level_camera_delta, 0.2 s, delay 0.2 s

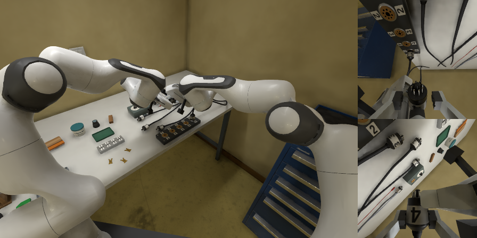R -35 491 816, -77 54 34, -64 -70 -33, 31. L -62 499 802, 65 67 36, -51 2 86, 45. Camera 1528, 0 61 79, 100 0 0

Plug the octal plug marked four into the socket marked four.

R523515496510498484469 L460519481491500509500
